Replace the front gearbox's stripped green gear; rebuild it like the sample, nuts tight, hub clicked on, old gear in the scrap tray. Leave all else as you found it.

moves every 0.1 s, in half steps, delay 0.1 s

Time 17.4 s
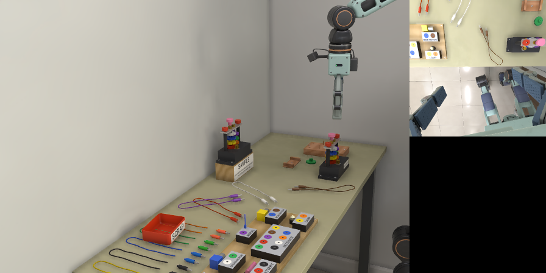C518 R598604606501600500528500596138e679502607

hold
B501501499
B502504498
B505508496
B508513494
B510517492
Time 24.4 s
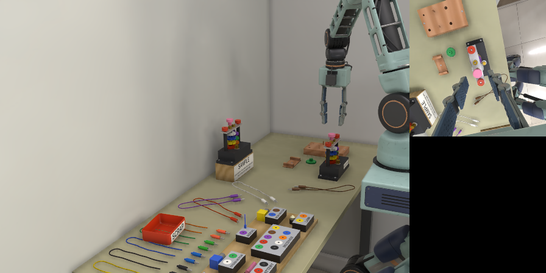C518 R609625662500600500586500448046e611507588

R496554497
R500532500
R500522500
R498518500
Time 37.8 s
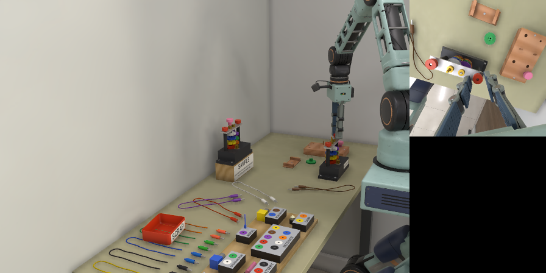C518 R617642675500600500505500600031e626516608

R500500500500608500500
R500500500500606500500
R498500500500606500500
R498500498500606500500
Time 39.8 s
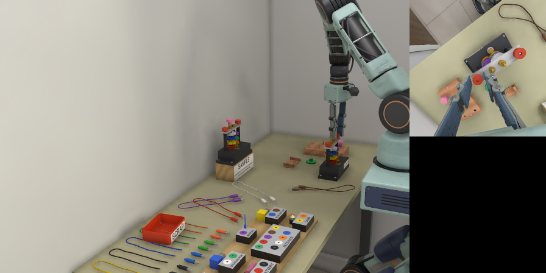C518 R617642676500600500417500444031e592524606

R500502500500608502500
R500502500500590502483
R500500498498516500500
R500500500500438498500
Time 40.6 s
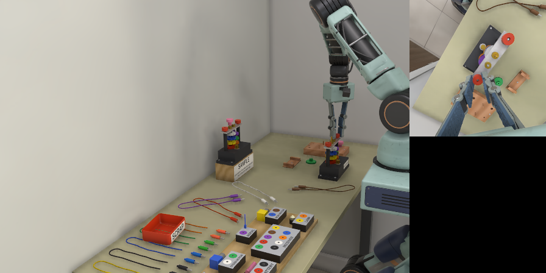C518 R617642675500600500409500459020e590525606

R498496500500398500500
R498496500502396500500
R498494500502394500500
R498494500500394500500
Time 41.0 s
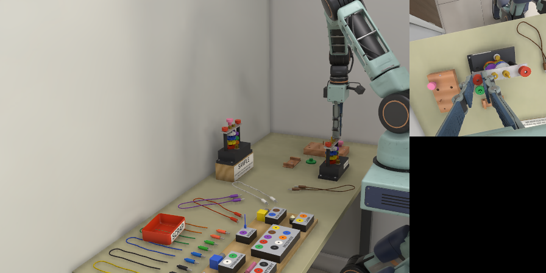C518 R617642676500600500464500407020e598521606

R498494498500398500500
R498494498500398500500
R498494498500396500500
R498494498500398500500
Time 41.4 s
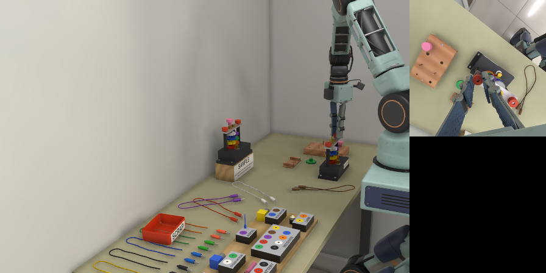C518 R617642676501600500542500409020e605518606

R498494498500396500500
R498494498500398500500
R498494498500396500500
R498494498498398500500
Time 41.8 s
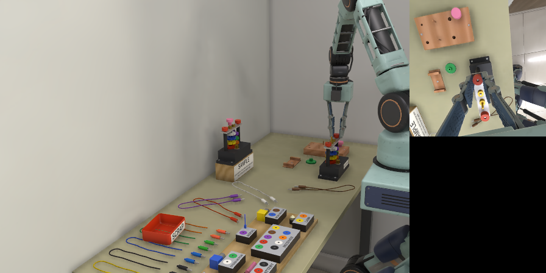C518 R617642676501600500594500466020e611516607

R500494498498398500500
R501494496500396500500
R501494496500398500500
R500494498500398498500
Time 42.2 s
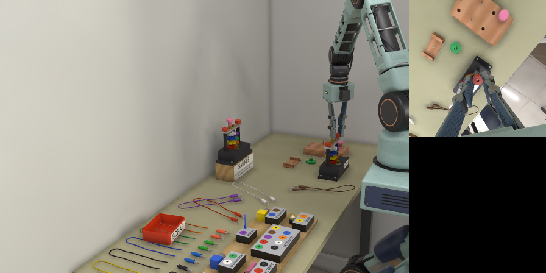C518 R616642676500600500591500542020e618516607

R500494498500398498500
R500494498500396498500
R500494498500396498500
R500494498500396498500
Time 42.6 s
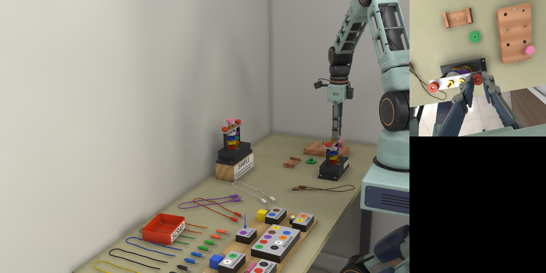C518 R616642676500600500536500593020e623515608

R502494498500398498500
R502494498500398500500
R502494498500396500500
R502494498500398500500
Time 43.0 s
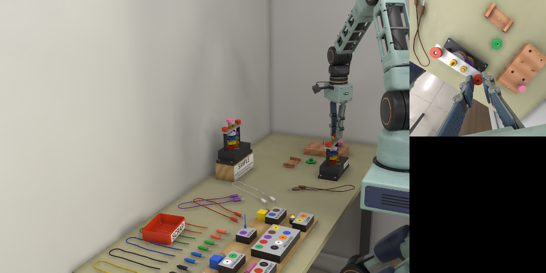C518 R616642675500600500458500591020e629516608

R502494498500398498500
R500494498500398498500
R500494500500398500500
R500494500500406500500
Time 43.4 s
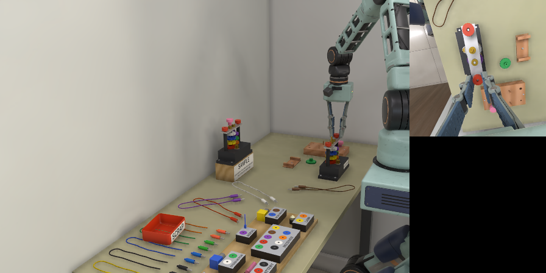C518 R616642675500600500406500534020e635516609

R500494500500440500500
R500494500500480500500
hold
hold
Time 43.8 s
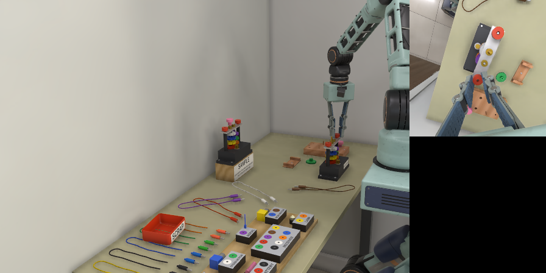C518 R616642675500600500401500489020e639517610

R500500500500500500500
hold
hold
hold
R500496500500520500510
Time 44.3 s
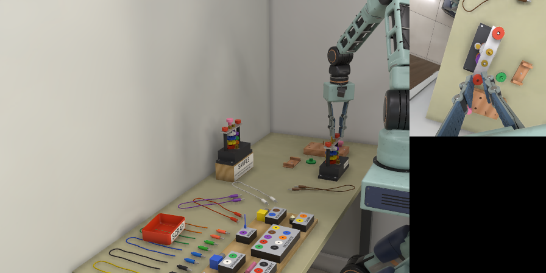C518 R616642675500600500401500489020e639517610

R500494500500542500500
R500496500500570500500
R500500498500594500500
R500500500500604500500
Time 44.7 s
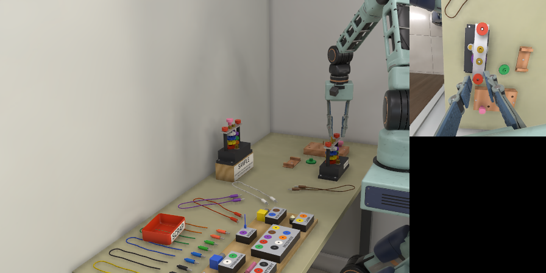C518 R616641675500600500404500529030e636516609

R500500500500606500500
R500502500500606500500
R500500500500608500500
R500500500500608500500
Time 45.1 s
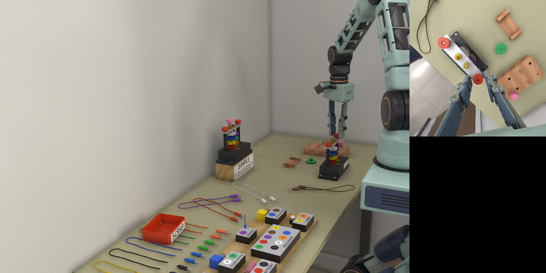C518 R616641675500600500455500589030e630515608

R500500500500608502500
R500500500500608502500
R500500500500608500500
R500500500500606500500
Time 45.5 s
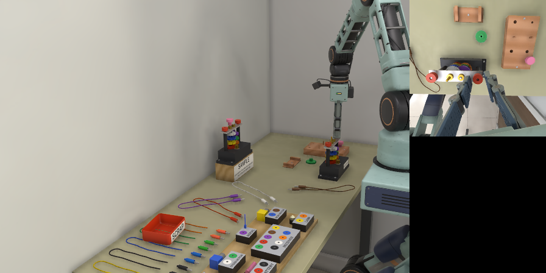C518 R617641675500600500534500594030e624515608

R500500500500606500500
R500500500500608502500
R498500500500608502500
R500500498498608500500
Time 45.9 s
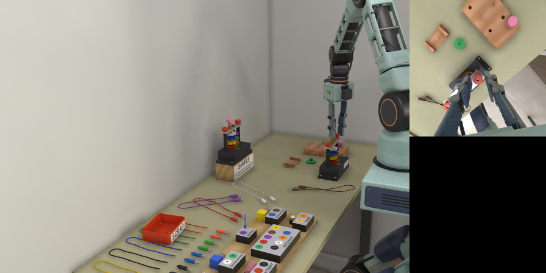C518 R617641676500600500592500540030e618515607

R500500500498608500500
R500502500500608500500
R500502500500608500500
R500500500500606500500
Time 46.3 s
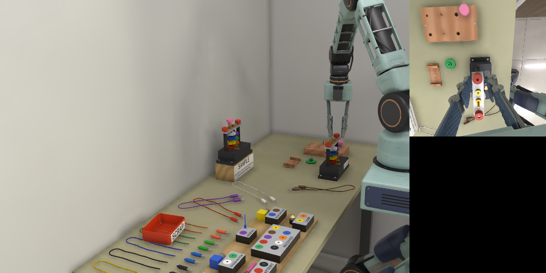C518 R617641675500600500592500460030e611516607

R500500500500608502500
R500500500500606502500
R500500500500608500500
R500500500500608500500
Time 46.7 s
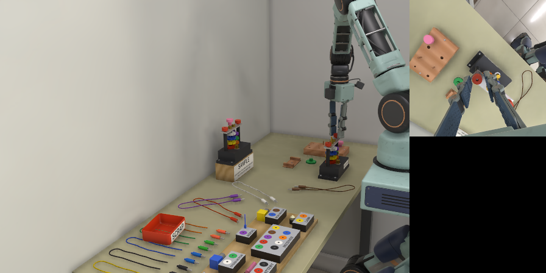C518 R617641675500600500534500406030e605518606

R500502500500606500500
R500502500500606500500
R498500500500604500500
R500500500500608500500
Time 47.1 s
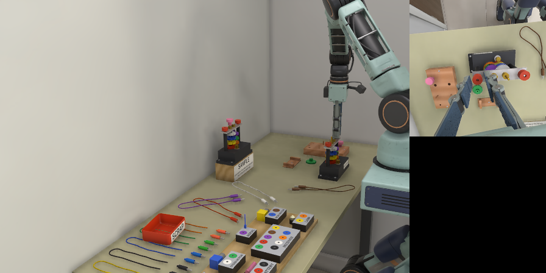C518 R617642675500600500456500410030e597521606

R500502500500608500500
R500502500498608502500
R500500500498608502495
R500500500500606500500
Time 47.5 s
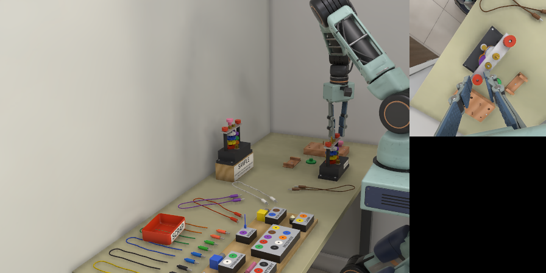C518 R617642675500600500404499472030e589525606

R500500500500590500484
R500502500500518500500
R500500500500438500500
R500500500500402498500
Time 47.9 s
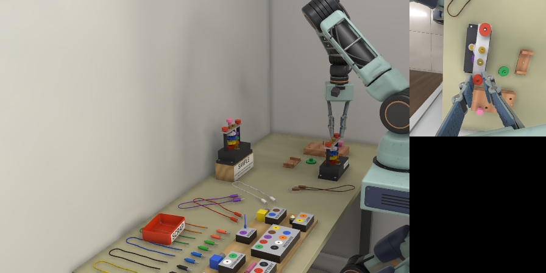C518 R617642675500600500400500508021e584529606

R500500500500394498500
R498500500500398500500
R498498500500398500490
R498498500500394500500
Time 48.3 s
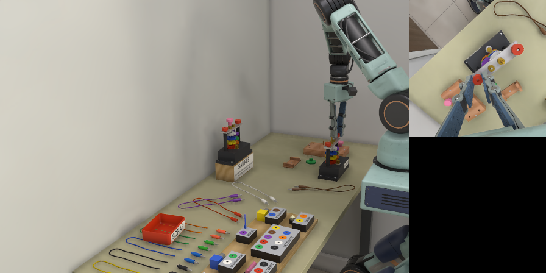C518 R617642675500600500424500435020e591524606

R498496500500396500500
R498496500500398500500
R498494500502398500500
R498494498502398500500
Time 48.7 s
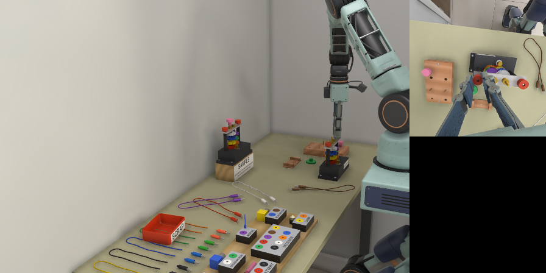C518 R617642676501600500492500400020e599520606

R498494498500396500500
R498494498500398500500
R498494498500396500500
R498494498500396500500
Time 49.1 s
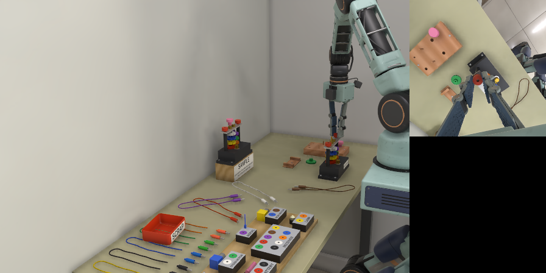C518 R617642676501600500566500425020e606518606

R498494498500398500500
R498494498500398500500
R499494496500396500500
R499494496498396500500
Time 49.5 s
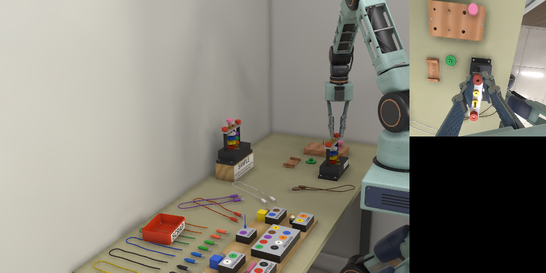C518 R617642676500600501600500492020e613516607

R501494496498396500500
R501494496500398498500
R501494496500398498500
R501494496500398498500
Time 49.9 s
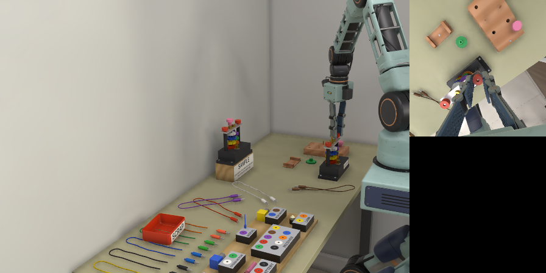C518 R616642676500600500576500565020e619515607

R500494498500396498500
R500494498500396498500
R502494498500398498500
R502494498500398498500
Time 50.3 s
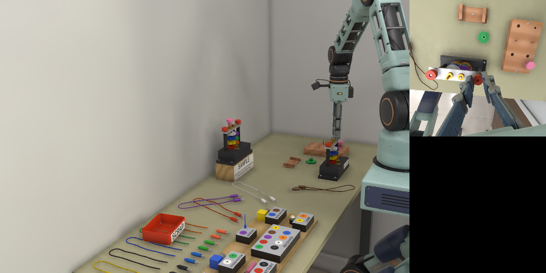C518 R616642676500600500507500600020e624515608

R502494498500398498500
R502494498500398498500
R502496498500398500500
R502496498500398500500
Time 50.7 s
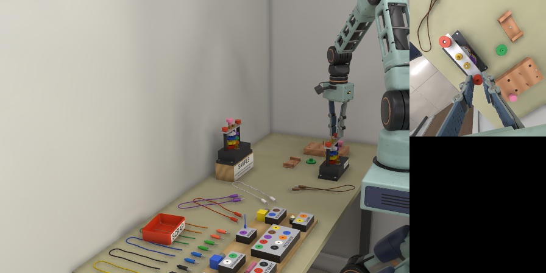C518 R616641675500600500434500575020e630516608

R502496500500398498500
R502496500500398500500
R500496500500404500500
R500496500500442498500
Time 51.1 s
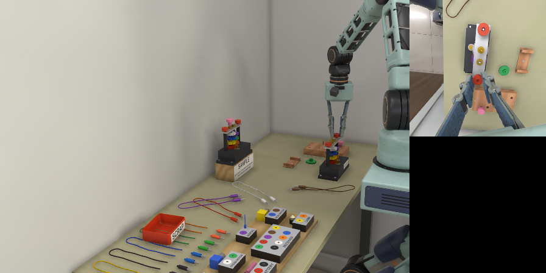C518 R616641675500600500400500508020e636516609

R500496500500482500500
hold
hold
R500500500
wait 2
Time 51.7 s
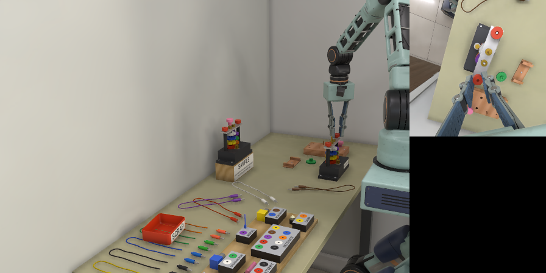C518 R616641675500600500400500491020e638517610

hold
R500498500500518500510
R500496500500540500500
R500496500500568500500
R500498500500594500500
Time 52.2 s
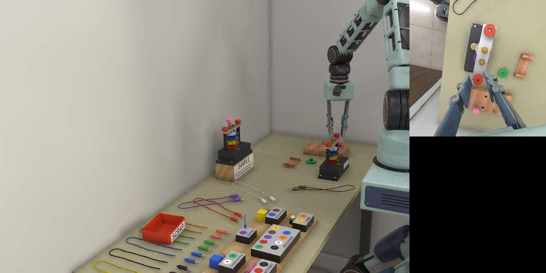C518 R616641675500600500401500513030e637517609

R500500500500604500500
R500502500500606500500
R500502500500608500500
R500500500500606500500
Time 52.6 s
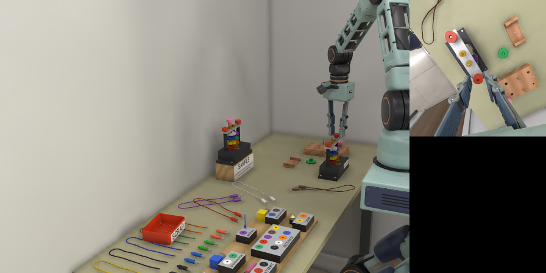C518 R616641675500600500439500579031e631516608

R498500500500608500500
R500500500500608500500
R500500500500606500500
R500500500500604502500
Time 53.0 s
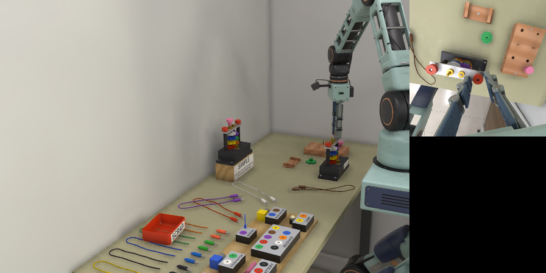C518 R617641675500600500516500599030e625515608

R500500500500604502500
R500500500500608500500
R498500500500606500500
R500500500500606500500
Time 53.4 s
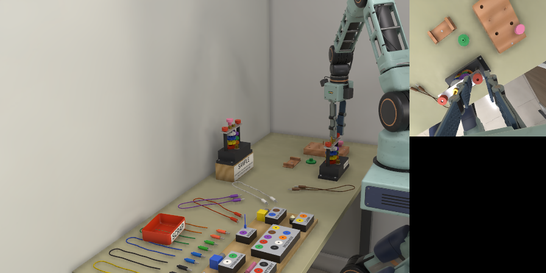C518 R616641675500600500582500557031e619515607

R500500500500608500500
R500500500500606500500
R500502498500608502500
R500502500500608502500
